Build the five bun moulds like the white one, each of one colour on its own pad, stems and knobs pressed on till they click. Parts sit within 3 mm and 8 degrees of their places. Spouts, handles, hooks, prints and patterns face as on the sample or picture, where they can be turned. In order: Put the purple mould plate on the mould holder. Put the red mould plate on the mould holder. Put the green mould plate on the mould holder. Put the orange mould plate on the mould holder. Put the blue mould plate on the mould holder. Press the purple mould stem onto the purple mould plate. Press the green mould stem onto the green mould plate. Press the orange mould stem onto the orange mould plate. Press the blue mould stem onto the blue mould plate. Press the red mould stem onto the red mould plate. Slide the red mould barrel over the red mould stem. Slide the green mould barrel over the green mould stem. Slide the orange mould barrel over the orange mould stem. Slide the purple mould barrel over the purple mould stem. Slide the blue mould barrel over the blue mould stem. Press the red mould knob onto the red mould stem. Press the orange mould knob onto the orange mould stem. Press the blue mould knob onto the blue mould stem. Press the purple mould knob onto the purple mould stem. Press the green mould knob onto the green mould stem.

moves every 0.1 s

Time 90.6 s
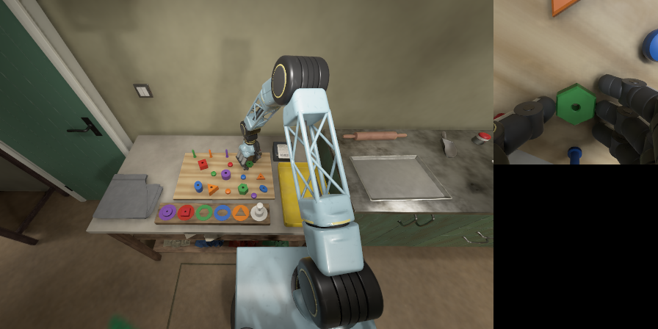C551 R503719432499600500411499454043t500466676i530532678m500532678r470531678e532558368

R500501499t500504500i500496500m500495500r500496500
Rt500501500i500501500m500499500r500501500
Rt500504499i500499500m500499499r500499500
hold
Rt500505499i500498500m500497500r500498500
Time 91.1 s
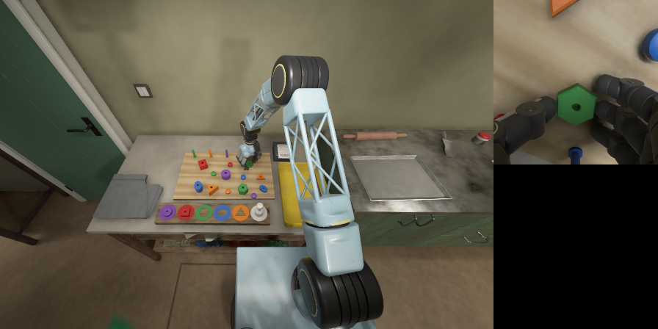C551 R503719432500600500411500455041t500468675i530529678m500532678r470528678e532558368

hold
R500499499m500496500
R500492499r500499500
R498483497i500499500m500495499
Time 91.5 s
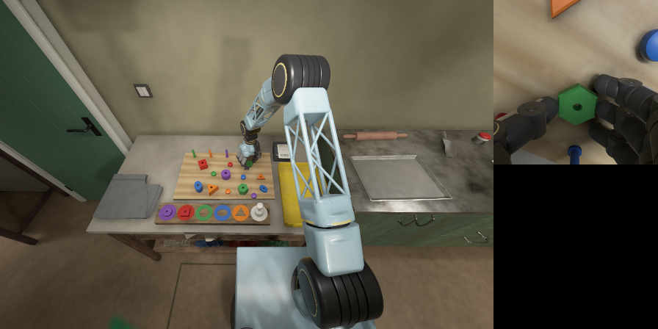C551 R503717432499600500411499455040t500469675i530528677m500532679r470527678e532557367

R491474487r500499500
R483470477
R475475466500499500500
R471482460
